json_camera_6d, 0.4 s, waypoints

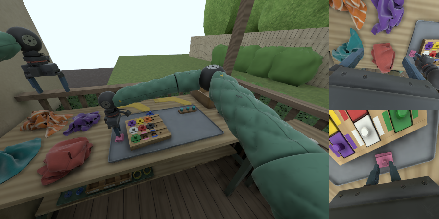R -275 132 648, 0 85 53, 20 52 -83, 27. L -551 -97 544, 0 85 53, 99 -8 14, 110. Camera 1315, 0 -85 -53
{"right": {"position": [-0.275, 0.132, 0.648], "rotation": [0.979, -0.104, 0.175, 0.203, 0.522, -0.829], "gripper": 0.027}, "left": {"position": [-0.551, -0.097, 0.544], "rotation": [-0.158, -0.522, 0.838, 0.987, -0.081, 0.136], "gripper": 0.110}}

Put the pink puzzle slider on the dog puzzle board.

{"right": {"position": [-0.275, 0.153, 0.659], "rotation": [0.979, -0.104, 0.174, 0.203, 0.521, -0.829], "gripper": 0.027}, "left": {"position": [-0.550, -0.097, 0.544], "rotation": [-0.158, -0.523, 0.838, 0.987, -0.080, 0.136], "gripper": 0.110}}
